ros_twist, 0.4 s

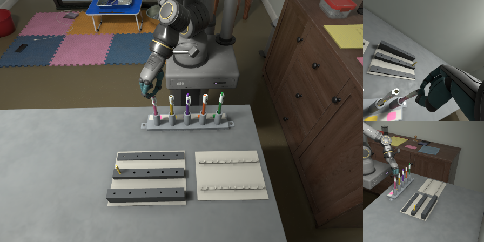R 387 -120 147, 8 -7 -99, 77 -63 10, 0, tips 14 31 91, 16 45 92, 6 38 53. Base. Camera 839 -30 602, -62 -1 -79, 0 100 -2

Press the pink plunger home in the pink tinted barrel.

twist: {linear: {x: 0.000, y: 0.000, z: 0.011}, angular: {x: 0.00, y: 0.00, z: 0.00}}
gripper: {position: 0.000}
thumb: {thumb_x: 0.000, thumb_y: 0.000, thumb_z: 0.000}
index: {index_x: 0.000, index_y: 0.000, index_z: 0.000}
middle: {middle_x: 0.000, middle_y: 0.000, middle_z: 0.000}
cmd_vel: {linear: {x: 0.000, y: 0.000}, angular: {z: 0.000}}
